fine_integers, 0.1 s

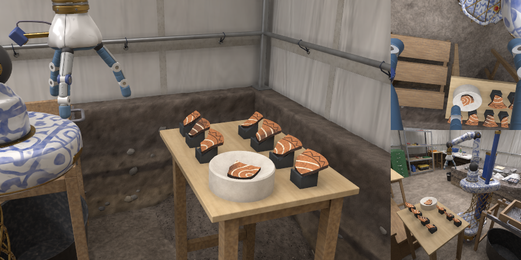R 325 -132 327, 0 0 -100, 0 100 0, 142, tips 0 -82 147, 71 41 147, -71 41 147. Base. Camera 589 -789 529, -8 92 -37, 100 8 -1
32503,-13160,32684,10,31397,14,14210,0,-8182,14668,7070,4079,14674,-7069,4080,14674,0,0,0

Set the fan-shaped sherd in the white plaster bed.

32667,-13116,32643,6,31419,3,14210,0,-8180,14669,7068,4078,14675,-7068,4079,14675,2203,242,350
